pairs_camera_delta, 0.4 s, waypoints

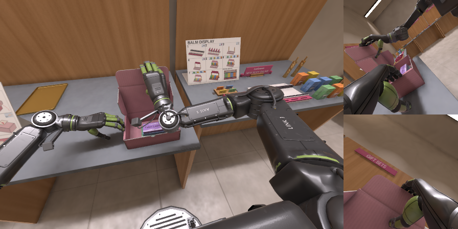R -105 -146 503, -37 -43 82, -12 -85 -51, 83, tips 15 -2 124, 21 95 125, 4 95 125, -12 96 122, -27 94 107. L -251 81 540, 49 51 71, -83 51 20, 72, tips 15 -4 124, 21 -90 126, 4 -92 125, -12 -90 122, -27 -90 109. Base. Camera 1360, 0 -70 -71

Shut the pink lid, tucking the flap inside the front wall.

R: position x=-2 y=+7 z=+14 rotation rx=+8.4 ry=-2.4 rz=+2.4 grip=+1 thumb thumb_x=+0 thumb_y=+0 thumb_z=+0 index index_x=+0 index_y=+0 index_z=+0 middle middle_x=+0 middle_y=+0 middle_z=+0 ring ring_x=+0 ring_y=+0 ring_z=+0 little little_x=-1 little_y=+2 little_z=+0 | L: position x=+1 y=+7 z=+6 rotation rx=-0.5 ry=-0.2 rz=+0.4 grip=-2 thumb thumb_x=+0 thumb_y=+0 thumb_z=+0 index index_x=+0 index_y=+0 index_z=+0 middle middle_x=+0 middle_y=+3 middle_z=+1 ring ring_x=+0 ring_y=+0 ring_z=+0 little little_x=-1 little_y=-1 little_z=+0 | base forward=+0 left=+0 turn_left=+0.0
